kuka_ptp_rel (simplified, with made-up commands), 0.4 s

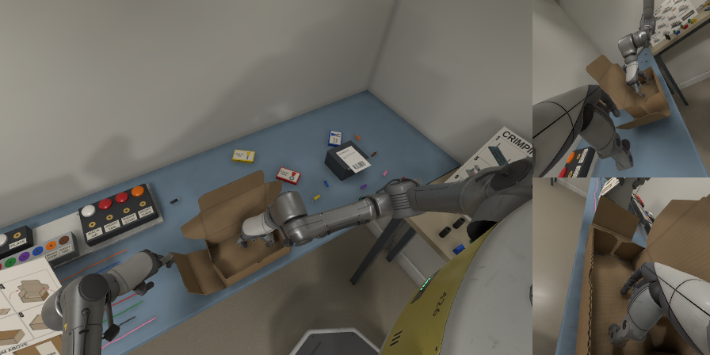R joints 23 27 -55 106 20 -64 25, 525 -43 18, -5 -4 -100, 76 65 -7, 40, tips 12 10 131, 17 86 132, 7 47 80, -11 44 71. L joints 33 51 -33 94 104 -63 -65, 607 228 143, 7 -27 -96, -4 96 -28, 30, tips 14 -19 122, 17 -82 123, 6 -47 80, -11 -44 71. Torso joints 893. Base. Camera 224 261 927, 40 -46 -79, -74 -67 2

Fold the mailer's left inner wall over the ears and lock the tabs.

R: GRIP(38.8)
R: SET_index({index_x -1.2, index_y 4.3, index_z 0.2})
L: PTP_REL {A1 -1.66, A2 -3.70, A3 0.16, A4 -8.50, A5 0.33, A6 -1.08, A7 -9.39}
L: GRIP(29.8)
